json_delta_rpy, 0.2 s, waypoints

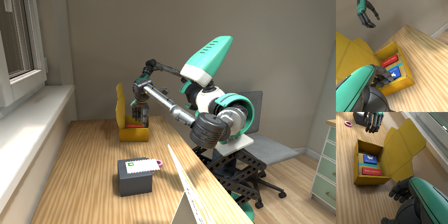R 405 -369 179, -1 0 -100, 77 64 -1, 47, tips 15 16 124, 21 78 125, 4 78 126, -12 78 122, -27 80 110. L 478 26 138, 0 1 -100, 4 100 1, 69, tips 15 -5 125, 21 -89 125, 4 -89 126, -12 -89 121, -27 -92 108. Base. Camera 654 950 495, -29 -90 -31, -95 30 5

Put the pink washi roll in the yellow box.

{"right": {"position": {"x": -0.2, "y": 0.2, "z": -0.2}, "rotation": {"roll": -0.1, "pitch": 0.0, "yaw": 0.0}, "grip": 0.48, "thumb": {"thumb_x": 0.1, "thumb_y": -0.2, "thumb_z": 0.0}, "index": {"index_x": -0.1, "index_y": -0.2, "index_z": 0.0}, "little": {"little_x": 0.1, "little_y": 0.2, "little_z": 0.0}}, "left": {"position": {"x": -8.4, "y": 54.5, "z": -11.7}, "rotation": {"roll": -0.1, "pitch": 0.6, "yaw": 4.1}, "thumb": {"thumb_x": 0.1, "thumb_y": -0.1, "thumb_z": 0.0}, "index": {"index_x": 0.1, "index_y": -0.5, "index_z": 0.0}, "middle": {"middle_x": -0.1, "middle_y": -0.5, "middle_z": -0.3}, "ring": {"ring_x": 0.1, "ring_y": 0.7, "ring_z": -0.2}, "little": {"little_x": 0.2, "little_y": 0.5, "little_z": 0.2}}, "base": {"forward": 0.1, "left": 0.1, "turn_left": 0.0}}
